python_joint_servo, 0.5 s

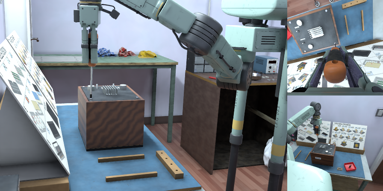R joints -48 114 70 72 71 115 161, 756 76 305, 0 0 -100, 23 97 0, 29. Torso joints 611. Base. Camera 868 1120 441, -25 -94 -24, -97 25 4
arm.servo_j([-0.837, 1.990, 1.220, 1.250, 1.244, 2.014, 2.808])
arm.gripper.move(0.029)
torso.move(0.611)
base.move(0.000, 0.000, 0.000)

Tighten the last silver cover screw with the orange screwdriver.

arm.servo_j([-0.842, 2.035, 1.269, 1.230, 1.196, 1.986, 2.264])
arm.gripper.move(0.000)
